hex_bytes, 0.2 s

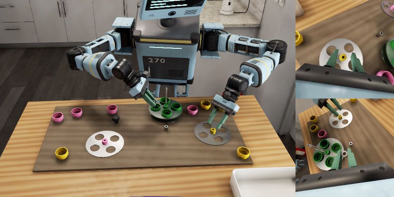R 20 777 1091, 65 75 -15, -23 1 -97, 17. L 295 853 1029, -50 74 -45, -68 -1 74, 40. Base. Camera 920, 0 57 82, 100 1 0

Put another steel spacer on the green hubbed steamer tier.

92462A7897657F78C7FFF800800800800800800A2F800800800
